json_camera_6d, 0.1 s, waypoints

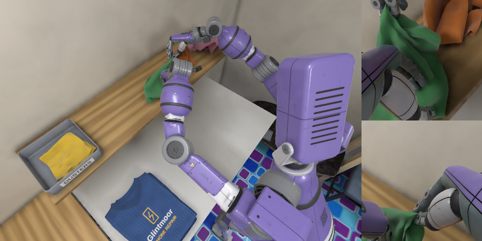R -45 -285 865, -43 68 59, -88 -47 -10, 0, tips 13 43 124, 22 51 126, 3 49 126, -13 46 122. L -39 -157 908, 1 56 83, 52 71 -48, 35, tips 15 -22 124, 21 -72 125, 4 -72 125, -13 -72 122. Base. Camera 1826, 0 -56 -83
{"right": {"position": [-0.045, -0.285, 0.865], "rotation": [-0.208, 0.560, -0.802, -0.876, -0.471, -0.102], "gripper": 0.000, "thumb": [0.013, 0.043, 0.124], "index": [0.022, 0.051, 0.126], "middle": [0.003, 0.049, 0.126], "ring": [-0.013, 0.046, 0.122]}, "left": {"position": [-0.039, -0.157, 0.908], "rotation": [0.855, -0.435, 0.284, 0.519, 0.708, -0.479], "gripper": 0.035, "thumb": [0.015, -0.022, 0.124], "index": [0.021, -0.072, 0.125], "middle": [0.004, -0.072, 0.125], "ring": [-0.013, -0.072, 0.122]}, "base": [0.000, 0.000, 0.000]}

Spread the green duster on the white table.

{"right": {"position": [-0.045, -0.285, 0.864], "rotation": [-0.209, 0.561, -0.801, -0.874, -0.474, -0.104], "gripper": 0.001, "thumb": [0.021, 0.085, 0.097], "index": [0.017, 0.022, 0.110], "middle": [0.006, 0.034, 0.117], "ring": [-0.013, 0.046, 0.122]}, "left": {"position": [-0.039, -0.153, 0.915], "rotation": [0.858, -0.429, 0.283, 0.514, 0.712, -0.478], "gripper": 0.035, "thumb": [0.015, -0.022, 0.124], "index": [0.021, -0.072, 0.125], "middle": [0.004, -0.072, 0.125], "ring": [-0.013, -0.072, 0.121]}, "base": [0.001, 0.000, 0.000]}
